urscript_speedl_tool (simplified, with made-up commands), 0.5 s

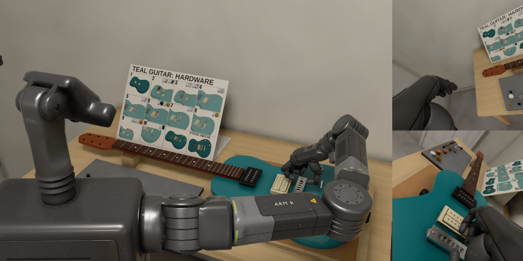R 292 737 931, -1 100 1, -90 -1 43, 18, tips 17 24 107, 17 70 108, 6 43 73, -10 41 64, -22 40 58. L -526 357 920, 1 100 1, -1 1 -100, 96, tips 15 12 123, 21 -106 124, 4 -106 125, -13 -107 122, -28 -104 102. Base. Camera 817, -1 51 86, 100 2 0

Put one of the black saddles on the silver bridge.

right: speedl(in_tool([0.018, 0.038, -0.041, 0.00, 0.00, 0.00]), a=5)
right: rq_move(221)
right: set_thumb([-0.001, 0.011, 0.000])
right: set_index([0.000, -0.011, 0.000])
right: set_middle([0.000, 0.000, 0.000])
right: set_ring([0.000, 0.000, 0.000])
right: set_little([-0.001, 0.000, 0.003])
left: speedl(in_tool([0.000, 0.000, 0.000, 0.00, 0.00, 0.00]), a=5)
left: rq_move(0)
left: set_thumb([0.000, 0.000, 0.000])
left: set_index([0.000, 0.000, 0.000])
left: set_middle([0.000, 0.000, 0.000])
left: set_ring([0.000, 0.000, 0.000])
left: set_little([0.000, 0.000, 0.000])
set_base([0.000, 0.000, 0.000])
